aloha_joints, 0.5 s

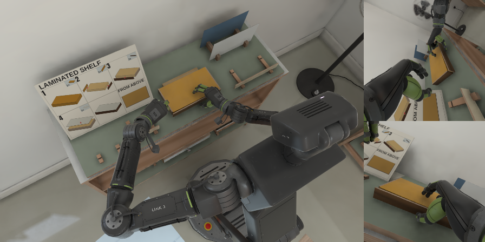R joints 13 22 -54 115 -30 -53 74, 460 0 60, 50 33 -80, 85 -1 53, 54, tips 15 13 124, 24 82 126, 6 82 125, -10 40 66, -22 39 59. L joints 47 75 -57 116 108 -32 -71, 455 218 167, 51 -18 -84, -9 96 -26, 34, tips 15 -22 124, 23 -71 126, 6 -72 125, -10 -40 66, -21 -39 59. Torso joints 437. Base. Camera 24 417 1222, 30 -23 -93, -50 -86 5
[0.816, 1.315, -1.001, 2.033, 1.890, -0.561, -1.243, 0.36, 0.015, -0.022, 0.124, 0.023, -0.071, 0.126, 0.006, -0.072, 0.125, -0.010, -0.040, 0.066, -0.021, -0.039, 0.059, 0.230, 0.387, -0.936, 2.004, -0.522, -0.930, 1.296, 0.56, 0.015, 0.013, 0.124, 0.024, 0.082, 0.126, 0.006, 0.082, 0.125, -0.010, 0.040, 0.066, -0.022, 0.039, 0.059, 0.437, 0.000, 0.000, 0.000]

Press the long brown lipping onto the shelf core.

[0.816, 1.315, -1.001, 2.033, 1.890, -0.560, -1.242, 0.35, 0.015, -0.022, 0.124, 0.023, -0.071, 0.126, 0.006, -0.072, 0.125, -0.010, -0.040, 0.066, -0.021, -0.039, 0.059, 0.234, 0.382, -0.938, 1.996, -0.521, -0.929, 1.297, 0.56, 0.015, 0.013, 0.124, 0.024, 0.081, 0.125, 0.006, 0.082, 0.125, -0.010, 0.040, 0.065, -0.022, 0.039, 0.058, 0.437, 0.000, 0.000, 0.000]
